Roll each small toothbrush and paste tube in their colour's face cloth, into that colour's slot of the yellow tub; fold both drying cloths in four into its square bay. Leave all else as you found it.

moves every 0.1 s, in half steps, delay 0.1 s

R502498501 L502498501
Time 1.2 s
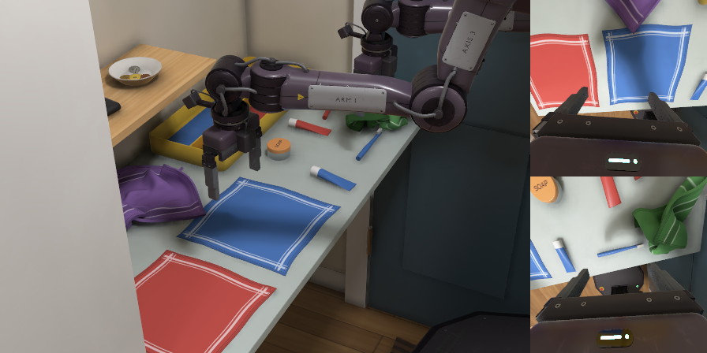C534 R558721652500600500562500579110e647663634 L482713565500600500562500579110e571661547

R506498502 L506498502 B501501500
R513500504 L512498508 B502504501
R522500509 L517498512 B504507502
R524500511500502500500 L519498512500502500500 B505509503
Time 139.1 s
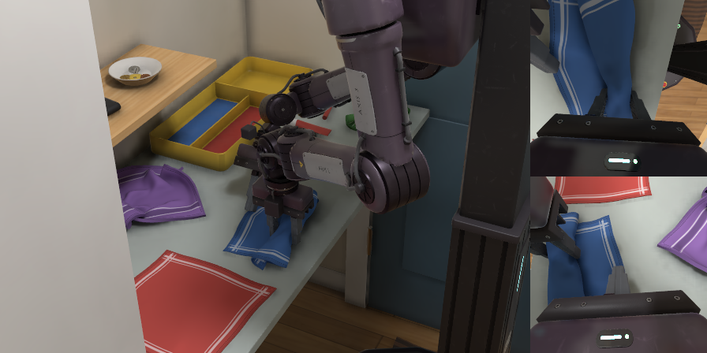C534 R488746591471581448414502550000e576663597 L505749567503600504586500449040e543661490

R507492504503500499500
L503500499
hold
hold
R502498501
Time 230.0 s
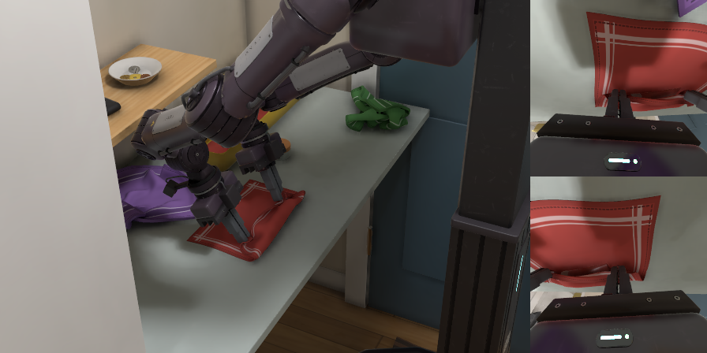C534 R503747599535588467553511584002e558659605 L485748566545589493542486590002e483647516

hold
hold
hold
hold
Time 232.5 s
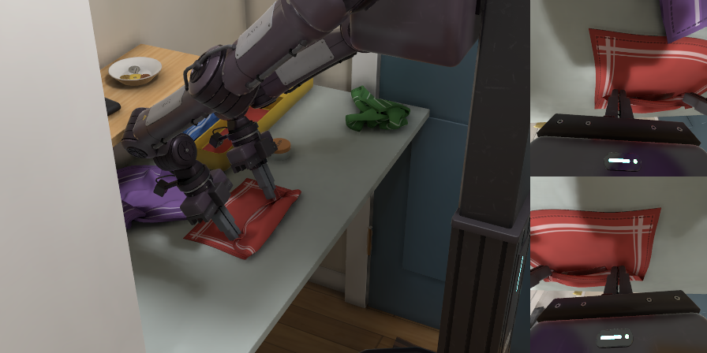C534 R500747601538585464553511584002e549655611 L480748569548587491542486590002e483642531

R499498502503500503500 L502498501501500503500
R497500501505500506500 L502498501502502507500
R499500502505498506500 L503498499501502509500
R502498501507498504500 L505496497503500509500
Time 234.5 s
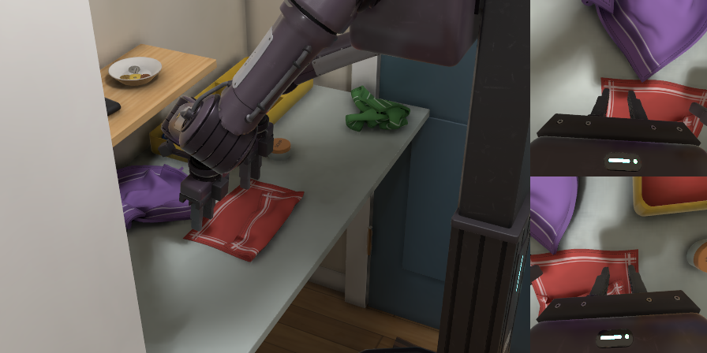C534 R486745613488599505549501587033e575660626 L462744577483598511549499587033e482646497

R485496516512500516500 L492496504
R490496512509500513500
R496496505
hold
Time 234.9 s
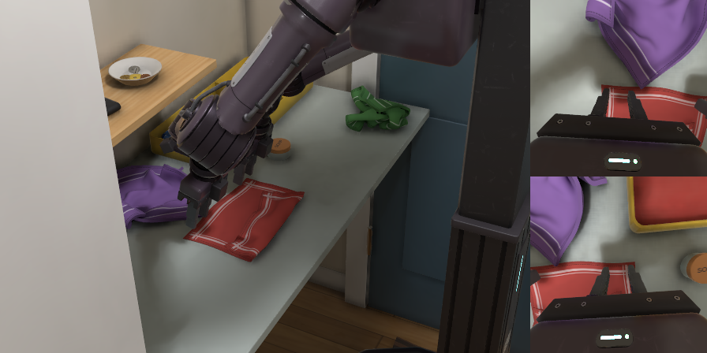C534 R483744616477597513549500587033e576659631 L460744578478597512549500587033e482646497

hold
hold
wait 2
R501498498 L501498496
hold
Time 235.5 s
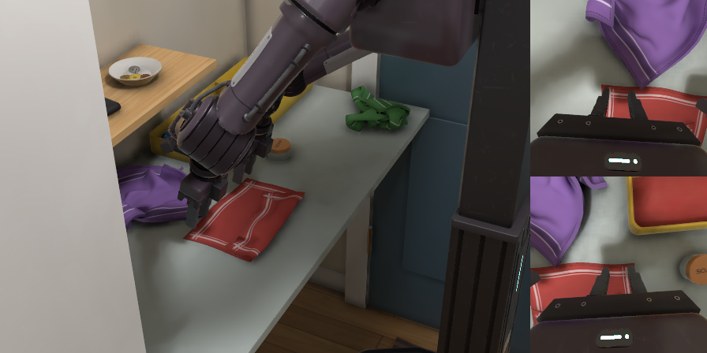C534 R483744616477597513549500587033e576659631 L460744578478597512549500587033e482646496

hold
hold
R502512501 L502510501
R504522501 L500522500
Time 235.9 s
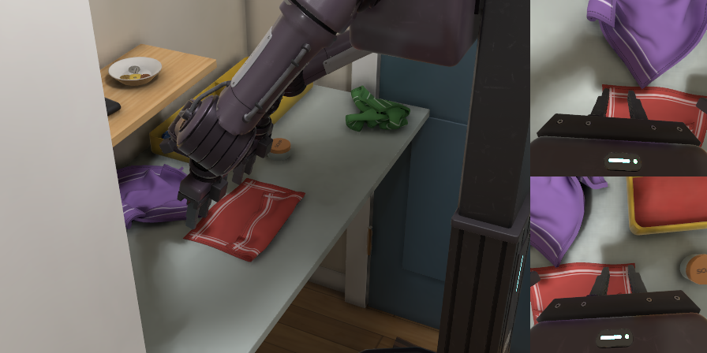C534 R483745616477597513549500587033e576659631 L460745578478597512549500587033e482646497

R504524501 L498526499
R504522501 L499524497
R504514499 L501514498
hold
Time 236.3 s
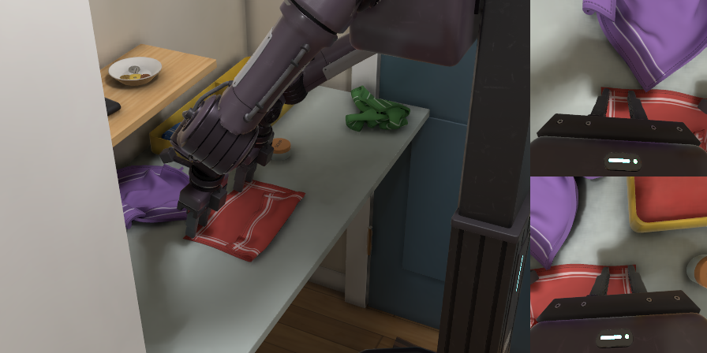C534 R483749616477597513549500587033e574659630 L460749578478597512549500587033e483647499

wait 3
R502502501500500500496 L501502498500500500496
hold
hold
R502502501500500500496
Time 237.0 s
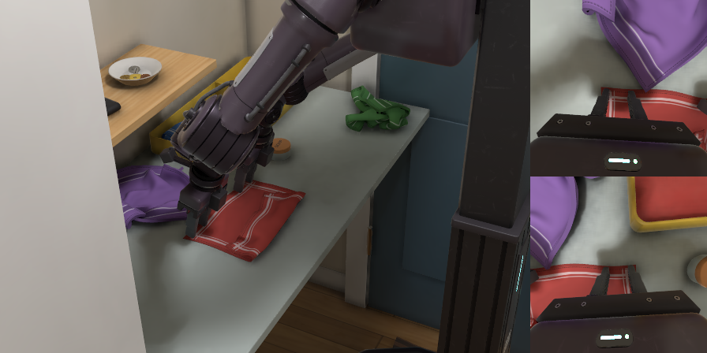C534 R483750616477596513548500587030e574659630 L460749578478597513549500587033e483647499

hold
R504502501500500500496 L503502499500500500496
hold
R504502501500500500496 L503502499500500500496
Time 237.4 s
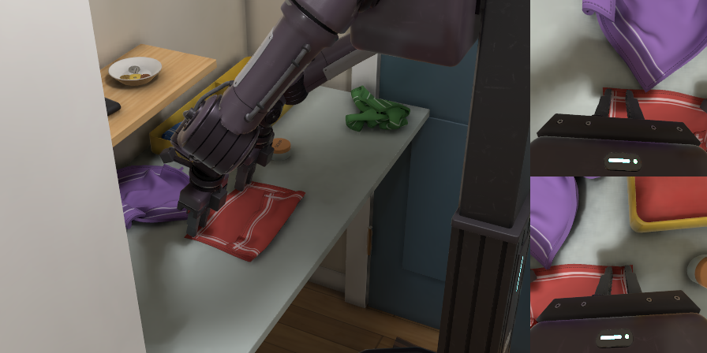C534 R483749616477596513548500588022e575659630 L460749578478597512549500587025e483647499

hold
R503502499500500500496 L501502498500500500496
hold
R503502499500500500496 L501502498500500500496
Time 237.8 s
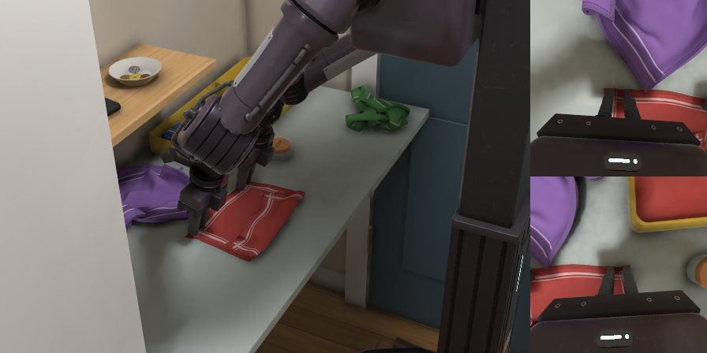C534 R483749616477596513548500588015e575659630 L460749578477597512549500587018e483647499

hold
R504502501500500500497 L501502498500500500496
hold
R504502501501502498497 L501502498500500500497
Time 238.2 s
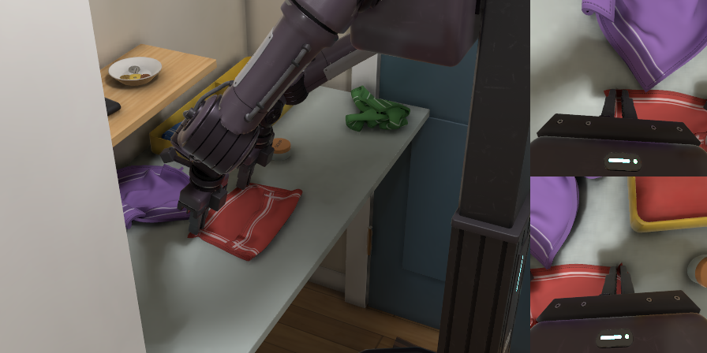C534 R483749616477596513548500588007e575659630 L460749578478597513549500587010e483647499

hold
L501502496500500500497
R503502503500500500500
R503502503 L499502496
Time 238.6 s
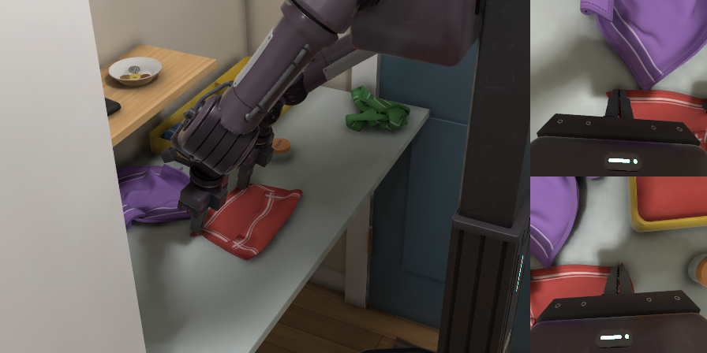C534 R483749616477597512549500587002e574659630 L460749578478597513549499587002e483647499

R502502501 L501502496
R501502498 L503502499499498502497
R501502496 L504502501
R501502496 L505502504
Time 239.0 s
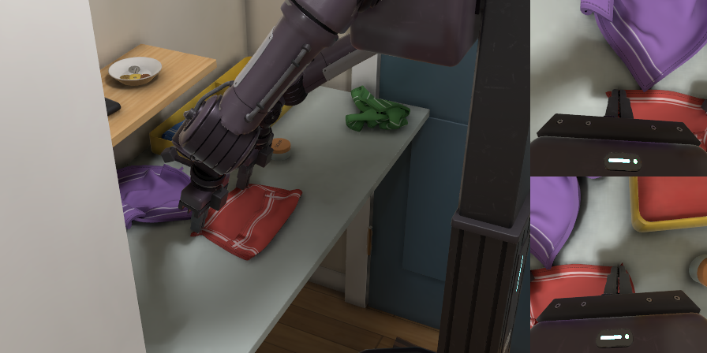C534 R482749616477597513549500587002e574659630 L460749579477596513549500587002e483647499

R500502494 L505502504498500499506
R500502494 L505502504
R500502494 L505502506
R500502494 L505502506
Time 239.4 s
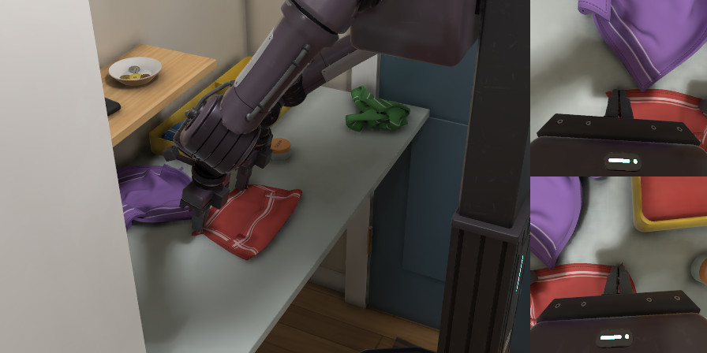C534 R482749615477596513549500587002e573659629 L461749580477597512548500587002e483648500

R498502493 L505502506
L505502504
Le496496507
hold
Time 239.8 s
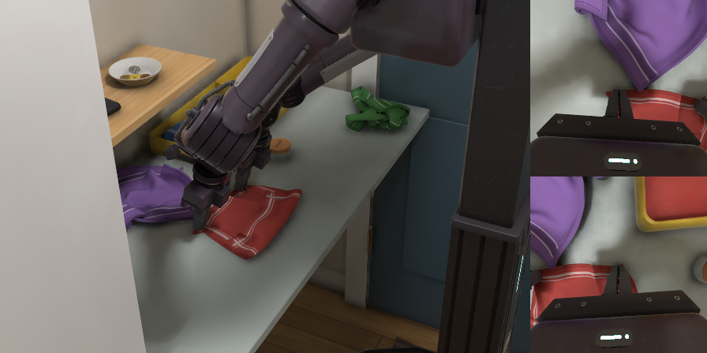C534 R481749614477597513549500587002e573659629 L461749580477597512548500587002e483647501

hold
hold
hold
hold
hold
